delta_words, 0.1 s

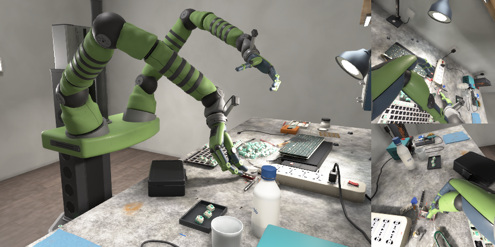R 167 318 790, 60 77 -22, -62 28 -74, 0, tips 16 30 146, 15 55 144, 6 34 82. L 251 65 1030, -43 42 -80, -87 -43 24, 118, tips 15 27 141, 23 -110 144, 6 -110 144. Camera 345, 0 22 97, 100 -1 0

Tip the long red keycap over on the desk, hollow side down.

R right 2 down 14 near 2 tipaway 0t498498499i500500500m500499500 L right 0 tipaway 0
